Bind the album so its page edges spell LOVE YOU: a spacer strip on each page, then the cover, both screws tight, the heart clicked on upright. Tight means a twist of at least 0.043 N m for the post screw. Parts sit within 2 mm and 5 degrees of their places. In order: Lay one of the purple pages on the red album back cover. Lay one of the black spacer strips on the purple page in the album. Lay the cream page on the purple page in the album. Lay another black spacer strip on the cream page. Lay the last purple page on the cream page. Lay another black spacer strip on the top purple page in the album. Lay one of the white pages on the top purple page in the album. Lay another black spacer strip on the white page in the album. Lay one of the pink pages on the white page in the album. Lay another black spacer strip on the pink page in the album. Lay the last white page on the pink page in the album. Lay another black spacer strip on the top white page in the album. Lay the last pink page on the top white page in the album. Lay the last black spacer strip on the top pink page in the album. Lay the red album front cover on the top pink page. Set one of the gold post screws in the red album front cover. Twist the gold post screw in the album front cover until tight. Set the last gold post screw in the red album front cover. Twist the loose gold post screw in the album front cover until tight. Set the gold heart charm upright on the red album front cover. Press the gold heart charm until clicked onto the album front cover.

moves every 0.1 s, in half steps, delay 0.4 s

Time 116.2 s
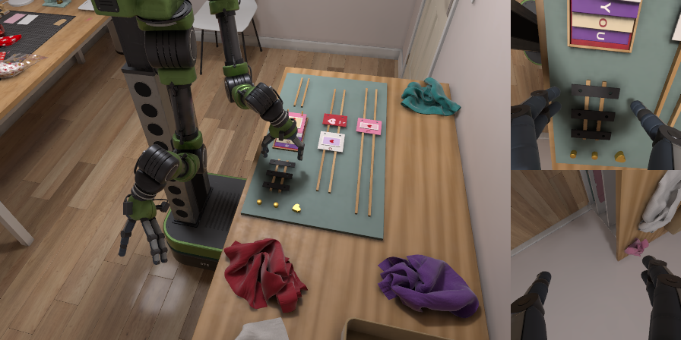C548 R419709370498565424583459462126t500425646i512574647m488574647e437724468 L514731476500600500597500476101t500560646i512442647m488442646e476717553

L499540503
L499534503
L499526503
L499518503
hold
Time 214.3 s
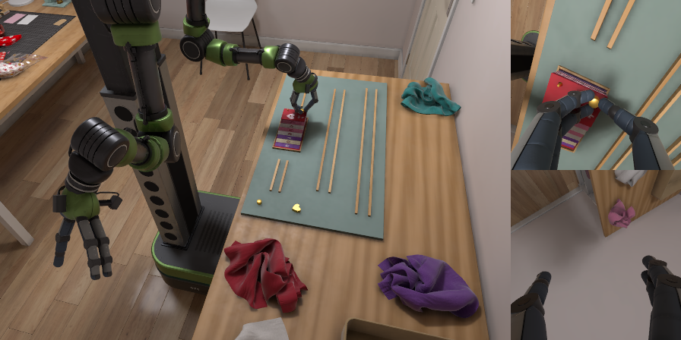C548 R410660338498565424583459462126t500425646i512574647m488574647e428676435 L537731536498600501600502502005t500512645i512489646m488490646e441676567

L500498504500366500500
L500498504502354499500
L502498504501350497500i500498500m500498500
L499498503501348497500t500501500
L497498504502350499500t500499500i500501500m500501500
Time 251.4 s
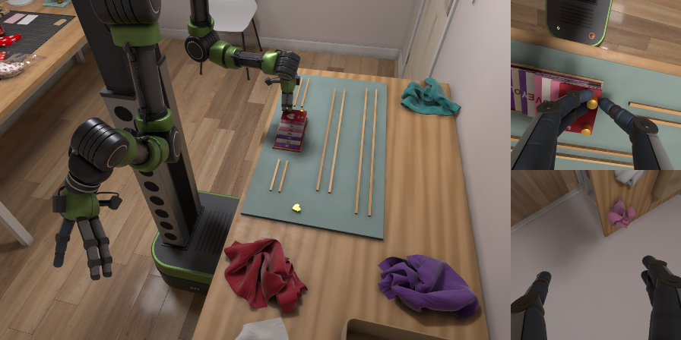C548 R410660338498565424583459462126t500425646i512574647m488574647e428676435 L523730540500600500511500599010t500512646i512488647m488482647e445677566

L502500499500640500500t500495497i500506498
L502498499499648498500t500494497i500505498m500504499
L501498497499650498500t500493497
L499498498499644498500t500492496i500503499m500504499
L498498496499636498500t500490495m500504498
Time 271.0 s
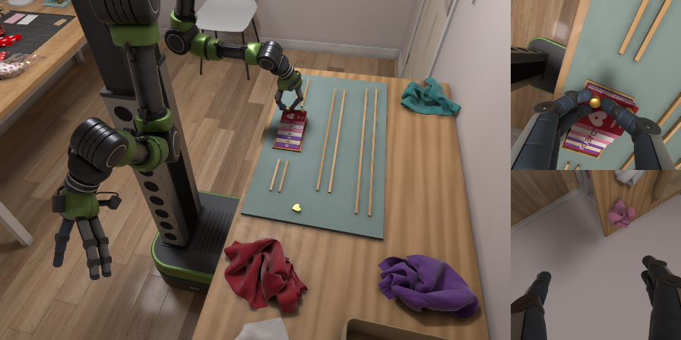C548 R409660338498565424583459462126t500425646i512574647m488574647e428676435 L523731539499600500599501513013t500516646i512485647m488487647e427672573

L499498503503360501500t500495500i500505500m500505500
L498500501503396501500t500495500m500505500
L499500503501438502500t500495500i500505500m500505500
L496500502501472502500t500495500i500505500m500505500
L496500502499500503500t500499500i500500499m500506500
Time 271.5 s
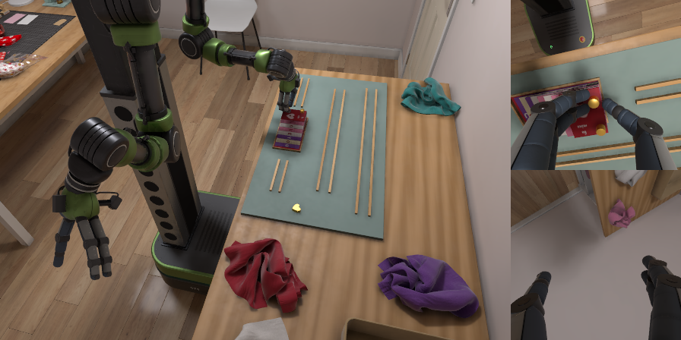C548 R409660338498565424583459462126t500425646i512574647m488574647e428676435 L523731540500600499543501590017t500518645i512483647m488484647e440676570

L498500501500548500500t500498499i500503499m500502499
L501502502500594500500t500494497i500505498m500504497
L501500502500628500500t500492496i500506498m500504497
L501500502500642500500t500491497i500507498m500505498
L500498500500648500500t500491496i500507497
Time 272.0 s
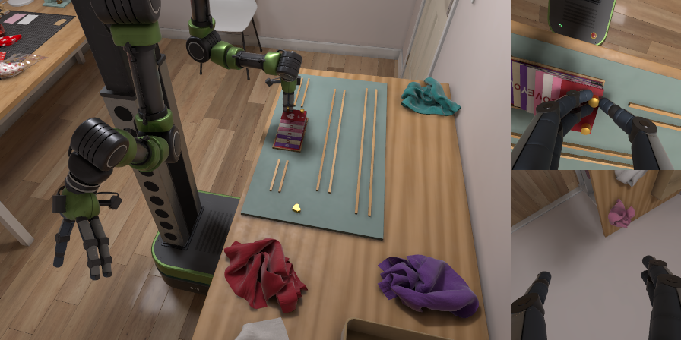C548 R410660338498565424583459462126t500425646i512574647m488574647e428676435 L523730540500600500510500600007t500513646i512487647m488490648e447677565

L500498500499648498500i500508497m500506498
L499498498499642498500i500507497
L497498499498632496500t500492497i500506498m500505498
L500498500498602496500t500496499i500503499m500502499
L501496502497566495500t500501500i500499500m500499500
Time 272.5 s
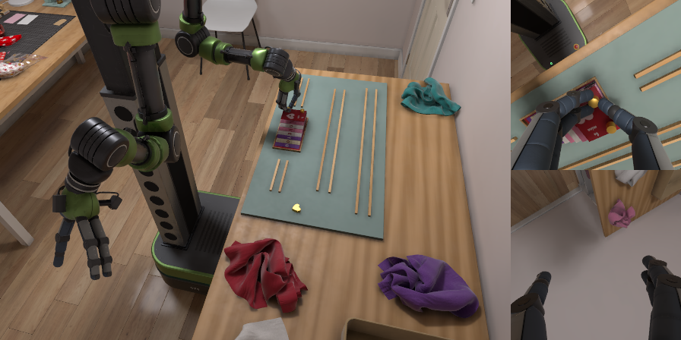C548 R409660338498565424583459462126t500425646i512574647m488574647e428676435 L523731540498600500582501557005t500511645i512488646m488490646e436675572

L499498503498508496500t500502500i500498500m500498500
L498498505499450498500t500503500i500497500m500497500
L500498504500404500500t500503500i500496500m500496500
L501498506500376500500t500504500m500494500
L502498504501362497500t500504500
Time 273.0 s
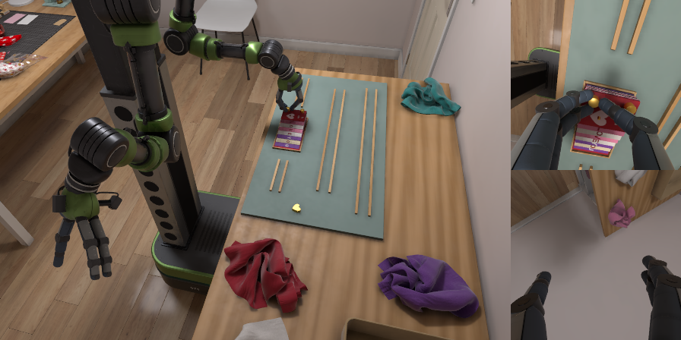C548 R409660338498565424583459462126t500425646i512574647m488574647e428676435 L523731539499600500599501486007t500513645i512487647m488490646e426672572

L502498504501354497500t500502500
L501498502501352497500
L499498503502350499500
L499498503503366501500t500495500i500505500m500504500
L497500504503404501500
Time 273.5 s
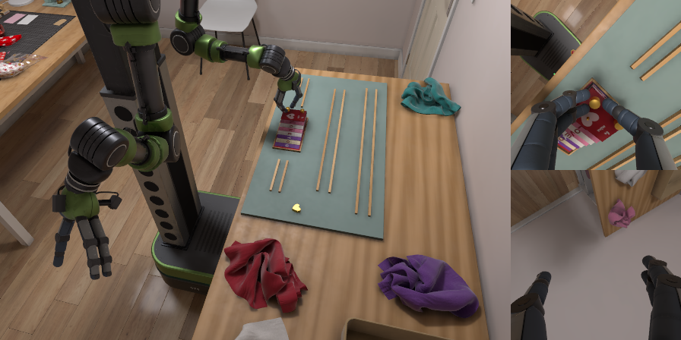C548 R409660338498565424583459462126t500425646i512574647m488574647e428676435 L523731540499600500585501552018t500518646i512483647m488484646e432674573

L499500503501446502500t500495500i500505500m500504500
L498502501t500495500i500505500m500505500
L498500501498508501500t500495500i500500499
L500500500500556500500t500499500m500505500
L501500502500602500500t500497499i500503499m500501500
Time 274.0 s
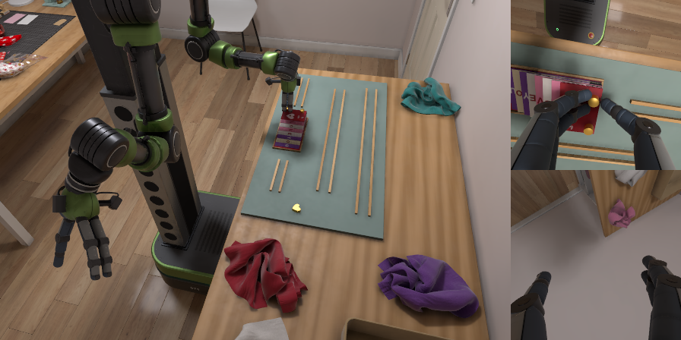C548 R410660338498565424583459462126t500425646i512574647m488574647e428676435 L523731540500600500514500599012t500515646i512486647m488486646e445677566

L500500500500632500500t500494497i500507498m500503498
L500500500500644500500t500490496i500510498m500504498
L500500500499648498500t500490495i500509497m500505497
L500500500499646498500m500505498
L500498500499640498500
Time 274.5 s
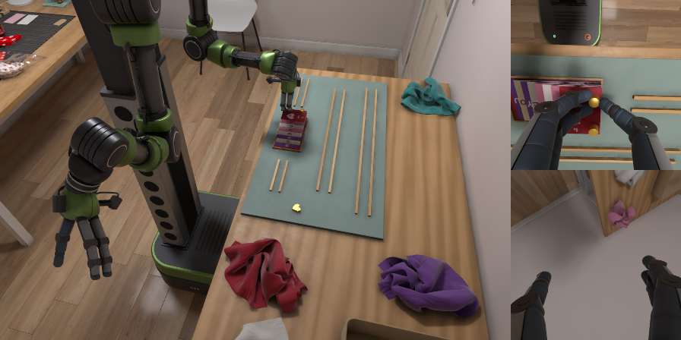C548 R410660338498565424583459462126t500425646i512574647m488574647e428676435 L523731540499600500540500592007t500513646i512487647m488489647e444677567

L500498500498628496500t500492497i500506498m500504499
L500498500498596496500t500497499i500502499m500501499
L501496502t500501500i500499500m500499500
L499496503499494498500t500502500i500498500m500498500
L498498505499440498500t500503500i500497500m500497500
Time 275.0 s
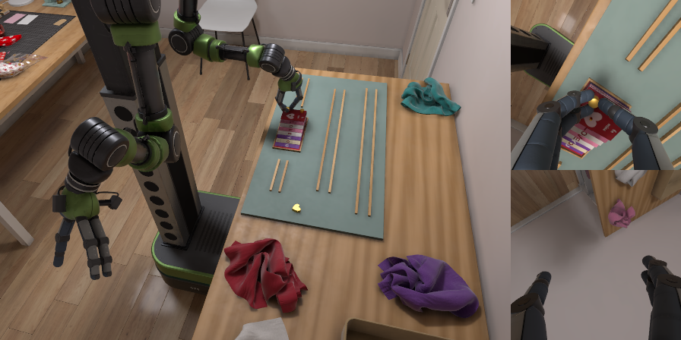C548 R409660338498565424583459462126t500425646i512574647m488574647e428676435 L523731539498600500599502517005t500511645i512489646m488490646e430673573

L500498504499398498500t500504500i500496500m500496500
L500500504499372498500t500504500i500496500m500495500
L502498504501360497500t500504500
L502498504501352497500t500502500
L499498503502350499500
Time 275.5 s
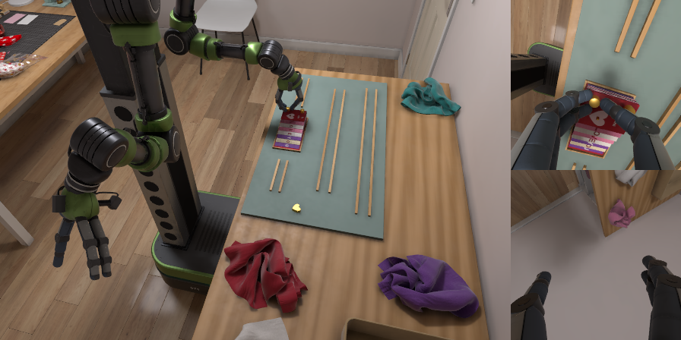C548 R409660338498565424583459462126t500425646i512574647m488574647e428676435 L523731539499600500600501504011t500515645i512486647m488487646e426672572

L499498503502350499500
L499498503503372501500t500495500i500505500m500504501
L499500503503414501500
L497500504501454502500t500495500i500505500m500504500
L496502502t500495500i500501500m500506500
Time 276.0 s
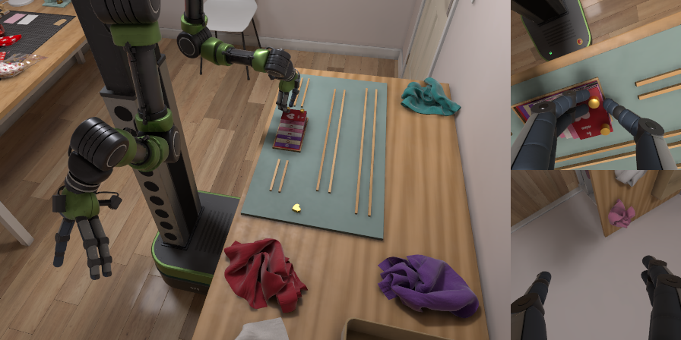C548 R409660338498565424583459462126t500425646i512574647m488574647e428676435 L523731540500600499554501584019t500519645i512483647m488483646e438675571

Lt500495500m500506500
Lt500495500
Lt500497498i500504498m500502498
Lt500494497i500507498m500505497
L498500501500508500500t500491495i500509497m500507496
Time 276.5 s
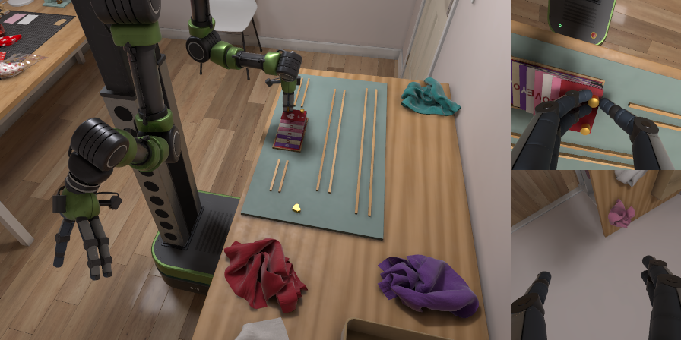C548 R410660338498565424583459462126t500425646i512574647m488574647e428676435 L523731540500600500508500600008t500513646i512486647m488488647e447677566

L500500500500544500500
L500500500500590500500t500494497i500505498m500504498
L500498500500624500500t500495498
L501498502500642500500t500494498
L500498500499648498500t500493497i500505498m500505498
L500498500499648498500t500492497i500506498m500506498
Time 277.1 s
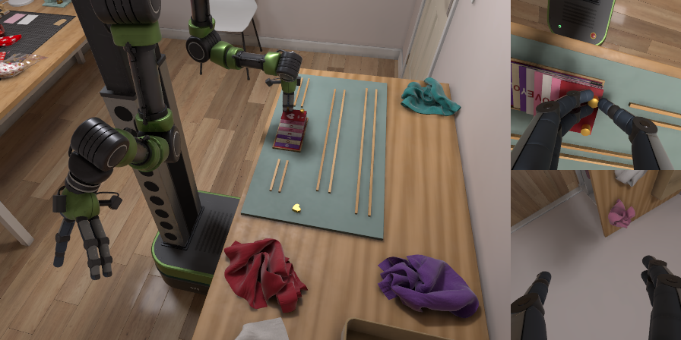C548 R410660338498565424583459462126t500425646i512574647m488574647e428676435 L523731540500600500513500599005t500511645i512488646m488490646e446677566

L500498500499642498500t500491496
L500498500499632498500t500492497
L500498500498606496500t500496498i500503499m500503499
L501496502497570495500t500501500i500499500m500499500
L499496503498514496500t500502500i500498500m500498500
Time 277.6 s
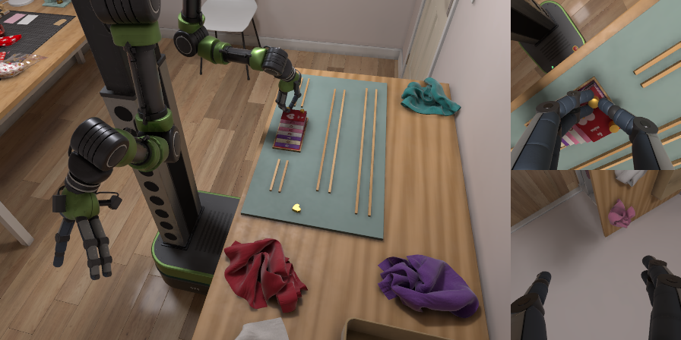C548 R409660338498565424583459462126t500425646i512574647m488574647e428676435 L523731539498600500587502549005t500512645i512489646m488490646e433674573

L497496504499454498500t500503500i500497500m500497500
L499498503500408500500t500503500i500496500m500496500
L500500504500378500500t500503500
L503498505501362497500
L502498504501354497500
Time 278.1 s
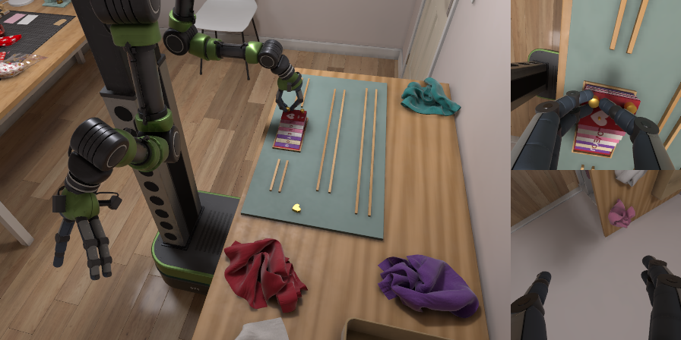C548 R409660338498565424583459462126t500425646i512574647m488574647e428676435 L523731539499600500599501486008t500513645i512487646m488488646e426672572

L499498503501352497500t500501500m500499500
L499498503502350499500i500499500m500498500
L497498504503362501500t500496500i500505500m500504500
L499500503503400501500i500505500
L499502503501442502500t500496500
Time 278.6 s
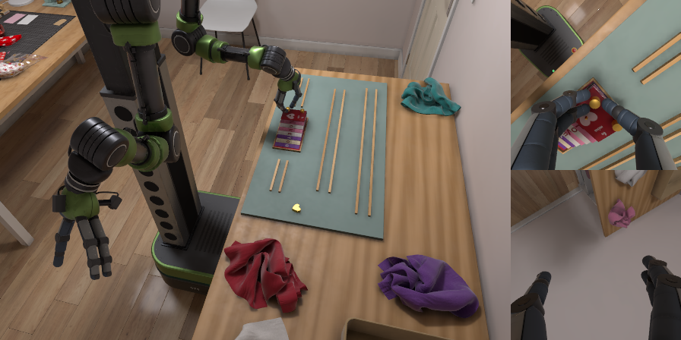C548 R409660338498565424583459462126t500425646i512574647m488574647e428676435 L523731540499600499581501559016t500517645i512484646m488485646e434674572

Lt500496500i500505500m500505500
L498500501500504500500t500496500i500499500m500505500
L498500501500552500500t500499500i500501500m500501500
L500502500500598500500t500497498i500504498m500502498
L501502502500630500500t500494497i500507498m500504498
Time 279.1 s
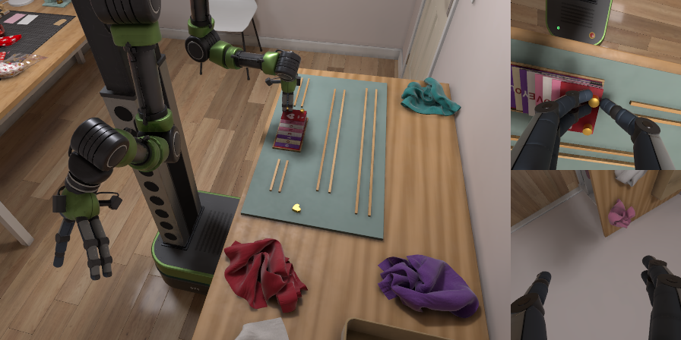C548 R410660338498565424583459462126t500425646i512574647m488574647e428676435 L523731540500600500511500599010t500514645i512487647m488487646e446677566

L501500502500644500500t500493497i500506498m500504498
L500498500500648500500t500492497i500506498m500504498
L500498500499646498500t500492497m500505498
L499498498499640498500
L499498498498630496500t500493497m500504499
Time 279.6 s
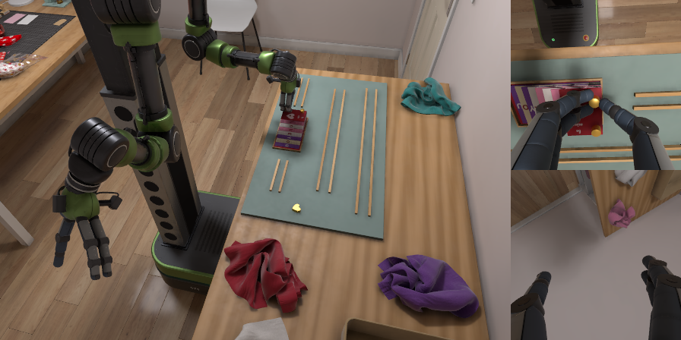C548 R410660338498565424583459462126t500425646i512574647m488574647e428676435 L523731540499600500547501589006t500513645i512489646m488490646e441676569

L500498500498598496500t500497499i500502499m500502499
L500496500498560496500t500501500i500499500m500499500
L499496503499500498500t500502500i500498500m500498500
L499496503499446498500t500503500i500497500m500497500
L500498504499402498500t500503500i500496500m500496500
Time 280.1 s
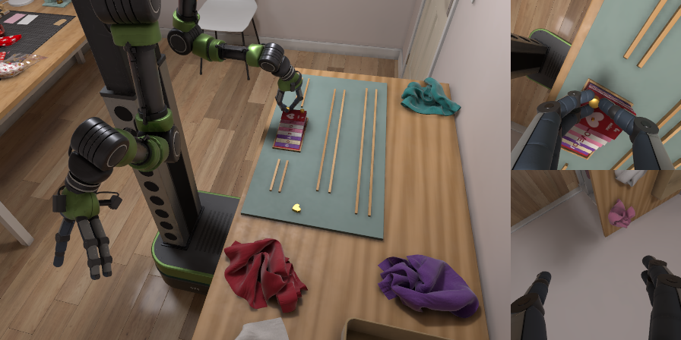C548 R410660338498565424583459462126t500425646i512574647m488574647e428676435 L523731539498600501599502510005t500512645i512489646m488490646e428673573

L500498504499374498500t500503500
L500498504501360497500
L502498504501352497500i500498500
L502498504502350499500m500498500
L499498503502350499500
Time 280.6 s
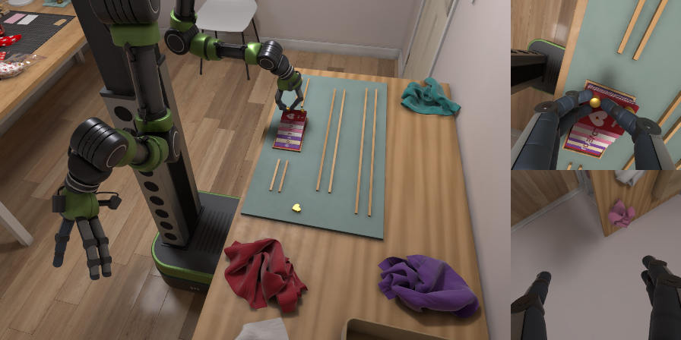C548 R409660338498565424583459462126t500425646i512574647m488574647e428676435 L523731539499600500600501510012t500516645i512486646m488487646e428672573

L499498503503370501500t500496500i500505500m500504500
L498500501503408501500i500505500m500504500
L499502503501450502500t500496500i500505500
Lt500496500i500505500m500504500
L497502504498514501500t500496501i500500499
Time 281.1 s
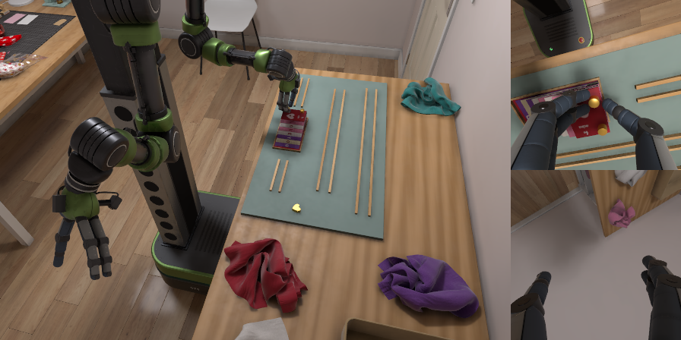C548 R409660338498565424583459462126t500425646i512574647m488574647e428676435 L523731540500600499547501588017t500518645i512483647m488484646e441676569

L498502501500562500500t500501500i500499499m500504500
L500502500500606500500t500498499i500503499m500501500
L500500500500634500500t500494497i500507499m500502499
L501500502500644500500t500490496i500509498m500505498
L500498500499648498500m500505497
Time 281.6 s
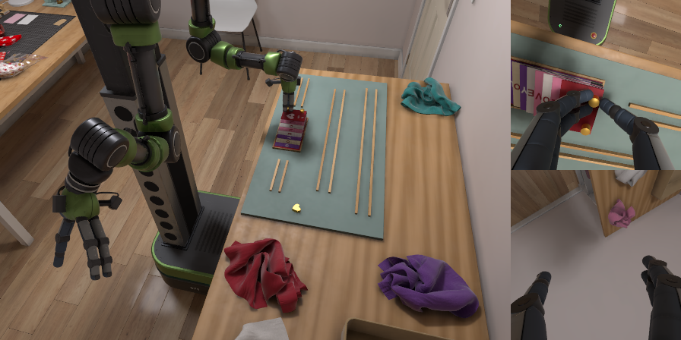C548 R409660338498565424583459462126t500425646i512574647m488574647e428676435 L523731540500600500509500600008t500513646i512488647m488489646e447677566

L500498500499646498500t500491496i500508497m500506497
L499498498499640498500
L500498500498626496500t500493498i500506498m500504499
L500496500500592496500t500498499i500502499m500501499
L501494502497550495500t500501500i500499500m500499500
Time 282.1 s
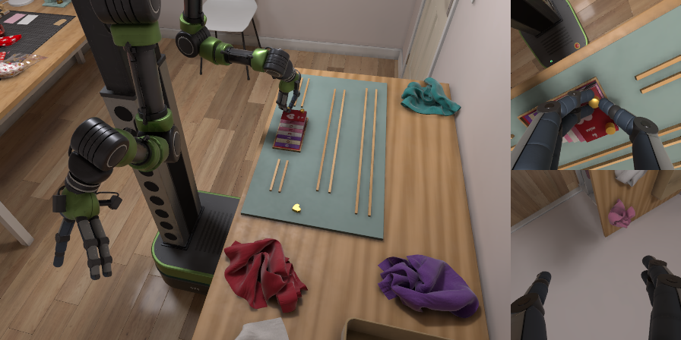C548 R409660338498565424583459462126t500425646i512574647m488574647e428676435 L523731539498600500580501560005t500512645i512489647m488491646e435675572

L499496503498490496500t500502500i500498500m500498500
L500496504499436498500t500503500i500497500m500497500
L500498504500394500500t500504500i500496500m500496500
L500498504500370500500
L502498504501358497500
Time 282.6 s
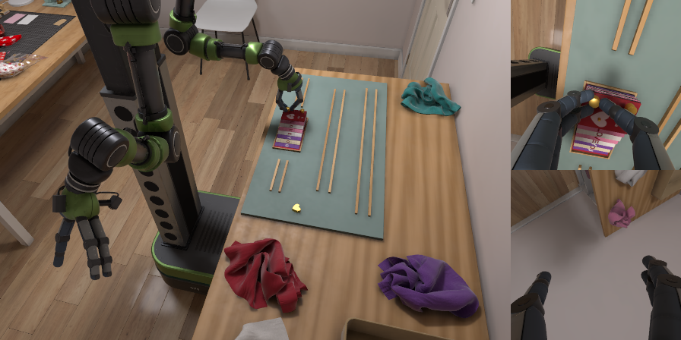C548 R409660338498565424583459462126t500425646i512574647m488574647e428676435 L523731539499600501599501487007t500513645i512488647m488490646e426672572

L502498504501352497500i500498500m500498500
L501498502502352499500m500498501
L499498503502352499500t500499500i500502500m500499501
L499500503503376501500t500495500i500506500m500504501
L497502504503416501500m500505500
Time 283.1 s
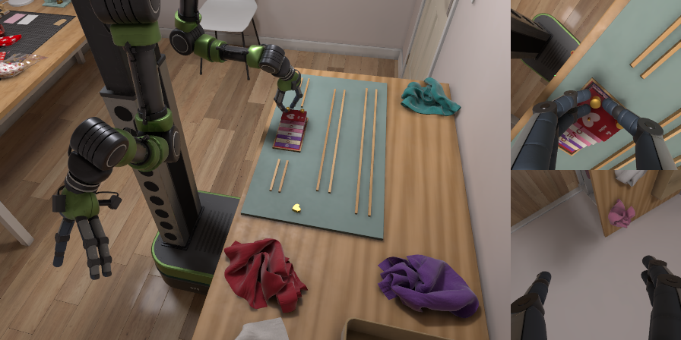C548 R409660338498565424583459462126t500425646i512574647m488574647e428676435 L523731540499600499587501549016t500518645i512484647m488486646e433674573

Lt500495500i500506500m500506500
L496502502501484502500t500495500i500501500m500506500
Lt500499500i500502499m500501500
Lt500497498i500505498m500503498
Lt500493497i500507497m500505497
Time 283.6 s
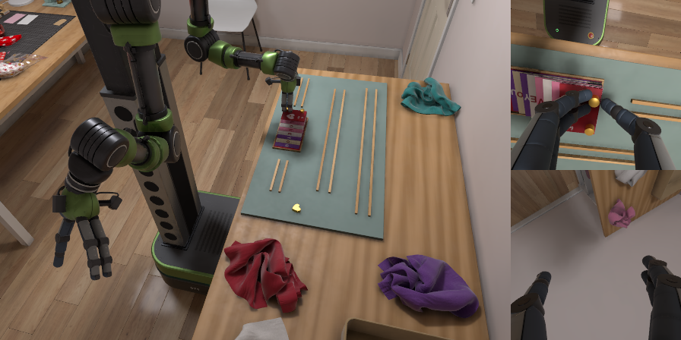C548 R410660338498565424583459462126t500425646i512574647m488574647e428676435 L523731540500600500515500599011t500515645i512487647m488487647e446677566

hold
L499500503500510500500m500505498
L501500502500550500500
L501500502497594499500
L501500502497628499500
L500500500499642498500
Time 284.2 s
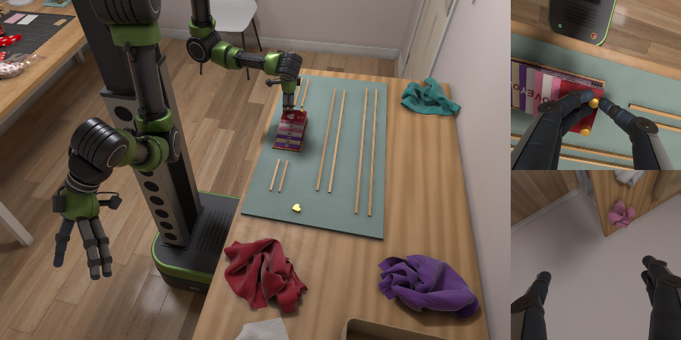C548 R410660338498565424583459462126t500425646i512574647m488574647e428676435 L523731540500600500508500600006t500512645i512489646m488489646e447677565

L502500499501646497500t500492497i500506498m500506498
L502500499501646497500t500491496i500507498
L500498500499640498500m500507498
L499500498499632498500t500492497i500506498m500506498
L500498500498602496500t500496499i500503499m500503499
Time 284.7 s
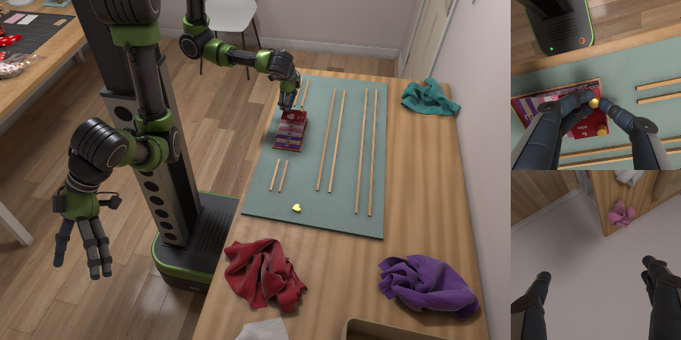C548 R409660338498565424583459462126t500425646i512574647m488574647e428676435 L523731540499600499562501578005t500512645i512489646m488490646e439676570

L501496502498564496500t500501500i500499500m500499500
L499496503498506496500t500502500i500498500m500498500
L500496504499450498500t500503500i500497500m500497500
L500498504500406500500t500503500i500496500m500496500
L500498504500376500500t500504500i500495500m500495500
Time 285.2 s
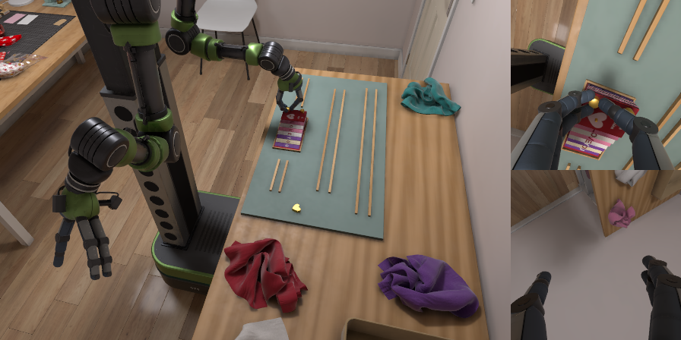C548 R409660338498565424583459462126t500425646i512574647m488574647e428676435 L523731539499600501600502497005t500512645i512490647m488490646e427672572

L502498504499360498500
L502498504501352497500m500497500
L502498504501350497500
L499498503502350499500
L497498504503366501500t500495500i500505500m500505500
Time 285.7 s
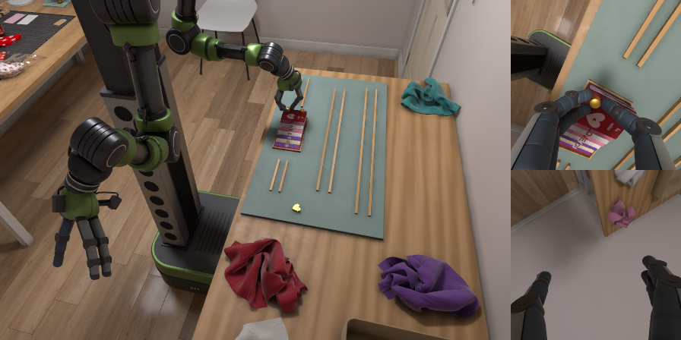C548 R409660338498565424583459462126t500425646i512574647m488574647e428676435 L523731540498600500597501525014t500517645i512485647m488485647e429673573

L496500502503404501500
L497502504501446502500t500495500i500505500m500505500
Lt500495500i500506500m500505500
Lt500495500i500500499m500505500
Lt500499500i500502500m500501500
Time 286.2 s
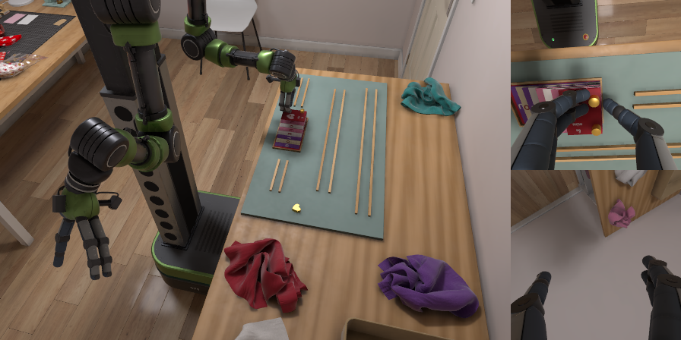C548 R409660338498565424583459462126t500425646i512574647m488574647e428676435 L523731540501600499531501595017t500518646i512484647m488483647e443676568

L498502501501516502500t500497498i500504498m500503498
L500502500500558500500t500494496i500508497m500506497
L502502499500602500500
L503500501500632500500t500493497i500506498
L501498502500644500500t500492497
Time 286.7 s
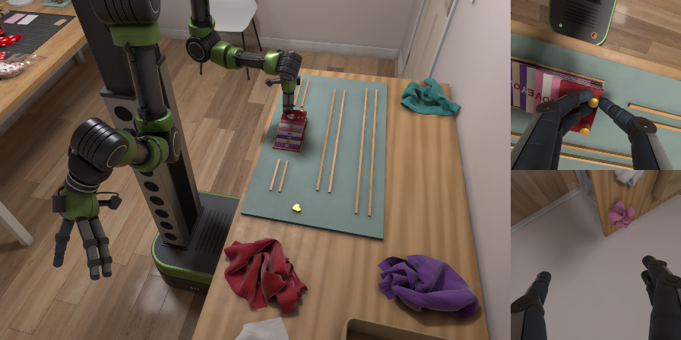C548 R409660338498565424583459462126t500425646i512574647m488574647e428676435 L523731540500600500508500600007t500512646i512487647m488488647e447677565

L500498500499648498500t500491497i500506498m500505498
L500498500499646498500t500491497i500507498m500506498
L500500500499638498500
L500498500498626496500t500492497i500505498m500505498
L500498500498594496500t500497499i500502499m500502499
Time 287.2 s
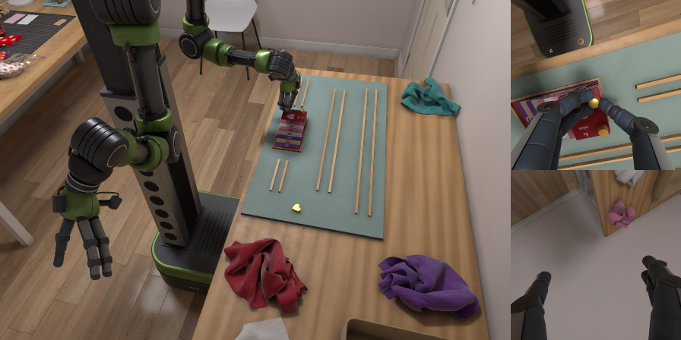C548 R409660338498565424583459462126t500425646i512574647m488574647e428676435 L523731540499600500565501576005t500512645i512489646m488490646e438675571

L500494500t500501500i500499500m500499500
L499496503498496496500t500502500i500498500m500498500
L499496503499442498500t500503500i500497500m500497500
L500498504500402500500t500504500i500496500m500496500
L500500504500380500500
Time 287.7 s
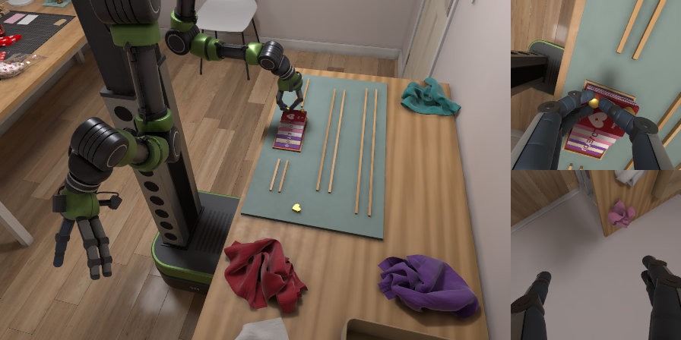C548 R409660338498565424583459462126t500425646i512574647m488574647e428676435 L523731539499600501600501495005t500512645i512489646m488490646e427672572

L500500504502372499500
L502498504501368497500t500501500i500498500m500498500
L499498503501366497500t500501500m500498500
L499498503502368499500t500499500i500502500m500501500
L499500503502392499500t500496500i500505500m500505500
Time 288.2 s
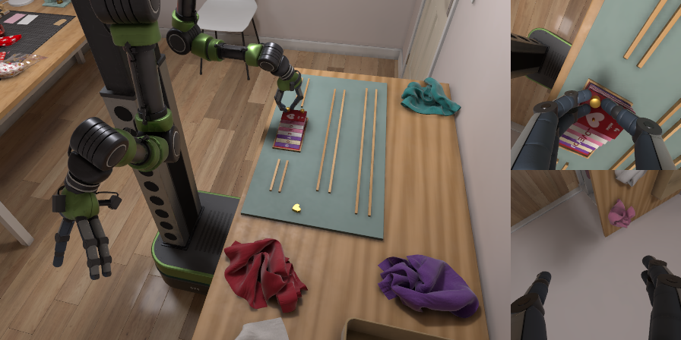C548 R409660338498565424583459462126t500425646i512574647m488574647e428676435 L523731540499600500596501527014t500517645i512485647m488485646e430673573

L499502503501430502500m500505500
L499502503501464502500t500495500i500506500m500505500
Lt500495500i500501500m500505500
Lt500495500m500501500
L499502503500500500500t500498499i500504499m500502499
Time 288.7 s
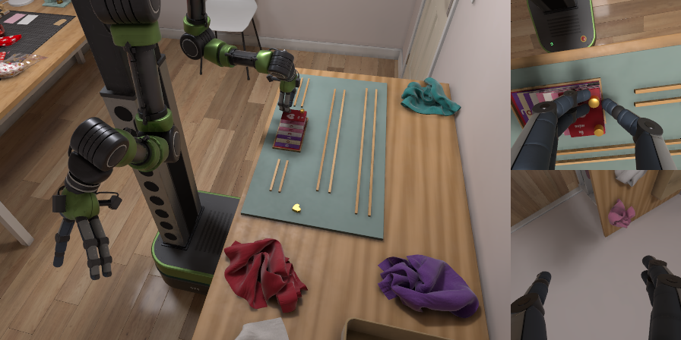C548 R409660338498565424583459462126t500425646i512574647m488574647e428676435 L523730540500600500540500592014t500516645i512485647m488485646e442676569

L498502501500530500500t500495497i500507497m500505497
L500502500500570500500t500495497i500508497m500506497
L500500500500604500500t500494497m500506498
L501500502499622498500
L500500500499630498500m500504499
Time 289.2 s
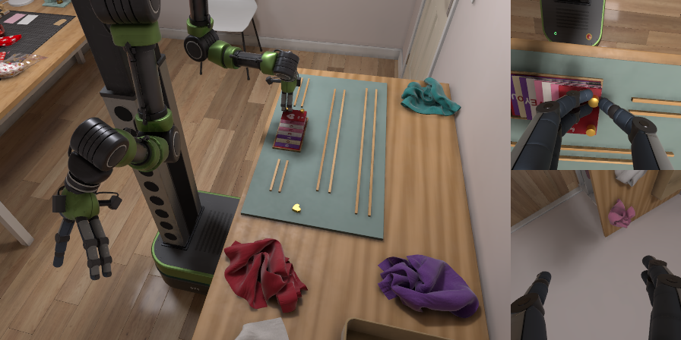C548 R409660338498565424583459462126t500425646i512574647m488574647e428676435 L523731540500600500525500597007t500512646i512487647m488488647e445677567

L500500500499632498500t500493498i500507498m500505499
L500500500499632498500t500492497m500505498
L500500500499628498500t500491496i500508497m500505498
L500498500498602496500
L501498502498564496500m500503499
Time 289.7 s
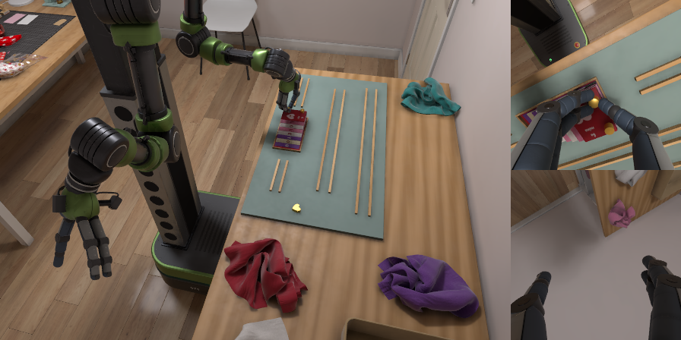C548 R409660338498565424583459462126t500425646i512574647m488574647e428676435 L523731540499600500578501563005t500512645i512489646m488490646e436675572

Li500510496
Li500511496
hold
hold
L499498503t500494498i500508497m500501500
